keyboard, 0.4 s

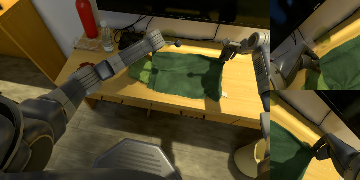R 463 545 506, 0 100 0, 19 0 98, 0, tips 15 36 124, 21 50 125, 6 48 126, -13 47 122, -28 49 109. L 107 545 573, 2 99 17, -11 17 -98, 0, tips 16 -39 125, 22 -49 125, 7 -48 126, -13 -48 121, -28 -49 110. Camera 1103, 0 87 50, 100 0 0

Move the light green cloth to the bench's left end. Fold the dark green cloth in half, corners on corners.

R> d6 f18 w13 L> d2 f17 w12 i2
